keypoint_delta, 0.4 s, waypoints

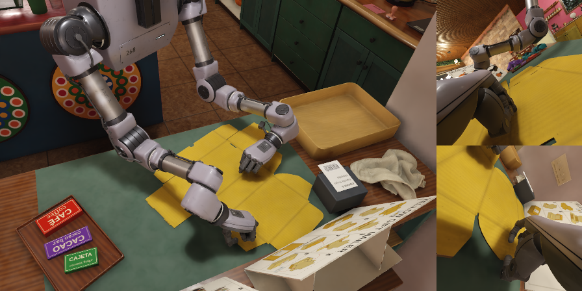R 117 885 470, 20 92 -33, 93 -7 37, 14, tips 16 27 106, 23 68 107, 5 44 72, -11 40 63, -27 37 56. L 123 873 721, -41 86 -31, 60 51 61, 0, tips 21 -44 80, 20 -39 121, 5 -44 74, -11 -40 66, -27 -38 60. Base. Camera 888, 4 72 69, 100 -5 0

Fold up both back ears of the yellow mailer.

R514489499493501497506500502t500494502i500504502m500500500r500500500l500500500 L481493511501500501501500501t501499501i499509495m500500500r500500500l500500501 B499500500
